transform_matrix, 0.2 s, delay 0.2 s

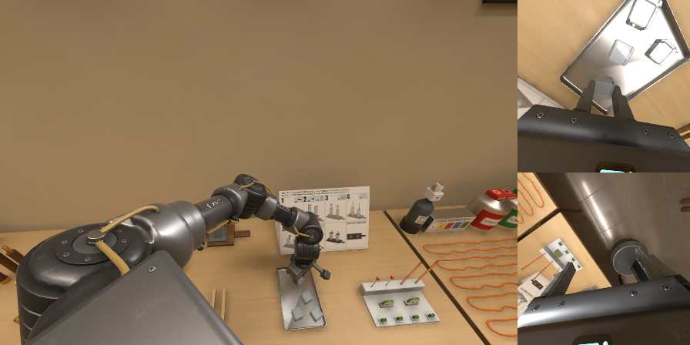R 505 -395 383, 0 0 -100, -86 -50 0, 110. L 500 186 59, 0 0 -100, -98 19 0, 31. Base. Head 41 37. Camera 116 57 856, 60 53 -60, 66 -75 0
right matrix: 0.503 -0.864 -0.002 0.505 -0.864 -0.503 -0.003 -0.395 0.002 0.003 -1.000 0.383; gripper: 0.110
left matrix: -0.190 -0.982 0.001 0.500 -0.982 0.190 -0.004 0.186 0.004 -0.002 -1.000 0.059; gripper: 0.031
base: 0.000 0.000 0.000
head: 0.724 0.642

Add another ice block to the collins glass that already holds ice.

right matrix: 0.503 -0.864 -0.001 0.504 -0.864 -0.503 -0.003 -0.394 0.002 0.002 -1.000 0.383
left matrix: -0.089 -0.996 -0.001 0.467 -0.996 0.089 0.001 0.249 -0.001 0.001 -1.000 0.107; gripper: 0.025
